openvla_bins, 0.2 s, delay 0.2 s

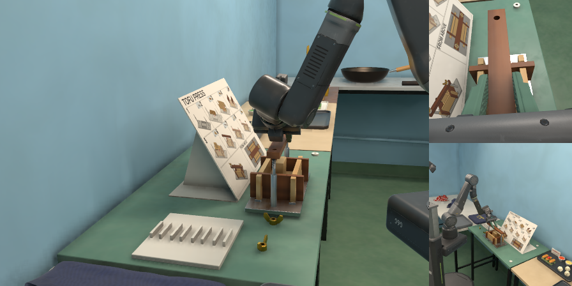R 171 -16 1115, 24 37 90, 96 5 -27, 29. Base. Camera 438, -3 -96 -26

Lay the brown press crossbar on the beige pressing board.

128 132 129 128 128 128 2 128 128 128
